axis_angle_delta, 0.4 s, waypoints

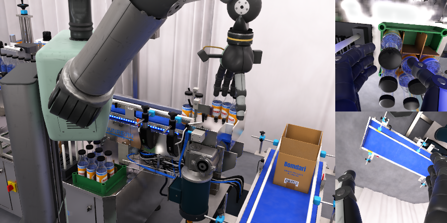R 446 -190 839, 0 0 -100, 0 100 0, 126, tips 0 -75 145, 23 74 147, 0 74 147, -23 74 147. L -21 758 200, -2 3 -100, 85 -53 -3, 59, tips 0 38 145, 23 -36 147, 0 -39 146, -23 -34 147. Base. Camera 201 -945 1146, 10 91 -40, 100 -9 4

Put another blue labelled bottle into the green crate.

right position: 0.0 0.0 0.0; rotation: 0.75 -0.66 -0.03 0.1
left position: 1.0 -2.3 13.9; rotation: 0.72 -0.67 0.15 1.8; gripper: 5.4; thumb: 0.0 -0.1 0.0; index: 0.0 0.1 0.0; middle: 0.0 0.4 0.0; ring: 0.0 0.0 0.0
base: 0.0 0.0 0.0
